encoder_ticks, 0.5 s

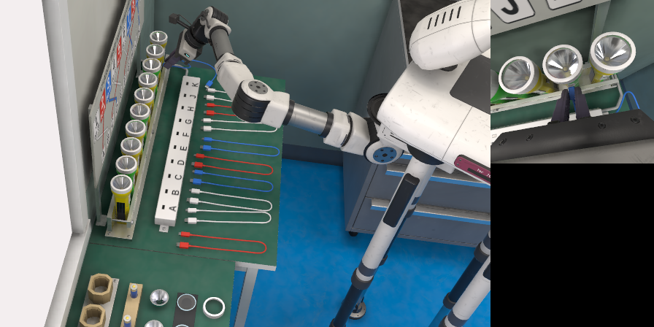R joints -33 102 97 81 111 77 101, 940 -12 908, 50 26 -82, 46 -89 0, 11. Torso joints 561. Base. Camera 23 1297 2285, 28 -60 -75, -84 -53 12
1669,3210,3150,2966,3308,2922,3195,11,561,0,0,2048

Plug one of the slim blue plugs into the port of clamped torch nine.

1671,3208,3153,2952,3313,2916,3201,0,561,0,0,2048
